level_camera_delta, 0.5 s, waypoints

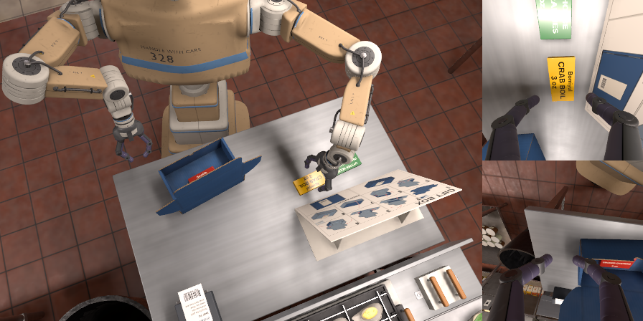R -329 1127 392, 6 90 -42, 91 12 39, 32, tips 0 -25 146, 0 24 146. L 268 1181 336, -16 98 -7, 43 0 -90, 75, tips 0 46 146, 0 -45 147. Base. Camera 2081, 1 95 32, 100 -1 0

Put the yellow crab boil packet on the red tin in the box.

R500500500500500500499t500500500i500500500 L500554500500500500487t500492500i500509500 B500500500
